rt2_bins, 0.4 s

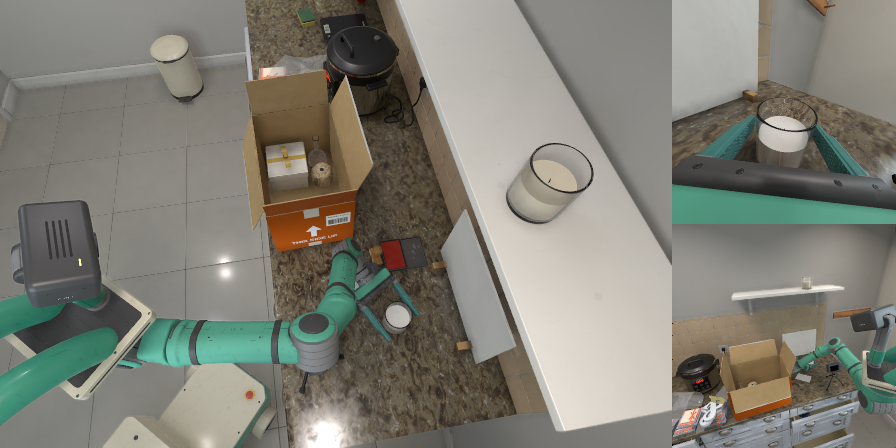R 505 -521 41, -29 -91 -31, -95 31 0, 106. Camera 172 -506 1240, 38 25 -89, 54 -84 0

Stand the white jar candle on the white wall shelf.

0 128 128 128 128 128 128 114
